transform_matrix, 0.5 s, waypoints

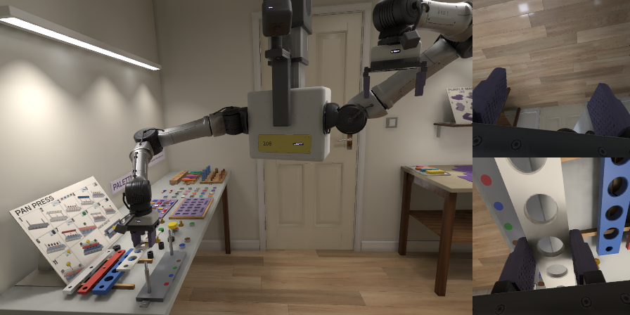R 490 -364 904, 1 0 -100, 36 -93 0, 41. L 342 336 1348, 0 0 -100, 0 -100 0, 94. Base. Camera 1069 288 1333, -88 -44 -19, -44 90 -5
right matrix: 0.934 0.356 0.005 0.490 0.356 -0.934 -0.001 -0.364 0.005 0.003 -1.000 0.904; gripper: 0.041
left matrix: 1.000 0.001 0.001 0.342 0.001 -1.000 0.000 0.336 0.001 0.000 -1.000 1.348; gripper: 0.094
base: 0.000 0.000 0.000

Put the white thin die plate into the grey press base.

right matrix: 0.934 0.356 -0.001 0.452 0.356 -0.934 0.001 -0.328 0.000 -0.001 -1.000 0.930; gripper: 0.032
left matrix: 1.000 0.001 0.000 0.342 0.001 -1.000 0.000 0.336 0.000 0.000 -1.000 1.348
